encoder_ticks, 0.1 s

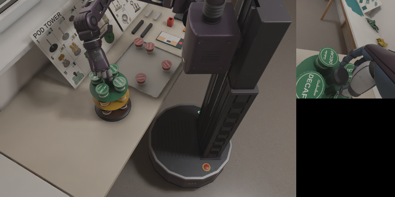R joints 99 19 -90 93 123 -64 -44, 417 88 224, -1 -1 -100, -38 92 0, 22, tips 4 15 105, 22 61 105, 6 38 59, -8 35 52, -18 34 47. Torso joints 594. Base. Camera 261 708 999, 0 -55 -83, -100 0 0
3169,2269,1019,3112,3449,1318,1551,22,4,15,105,22,61,105,6,38,59,-8,35,52,-18,34,47,594,0,0,2048

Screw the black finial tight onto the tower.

3169,2269,1019,3111,3449,1318,1551,10,-2,25,105,28,52,105,6,38,59,-9,35,51,-18,34,47,594,0,0,2048
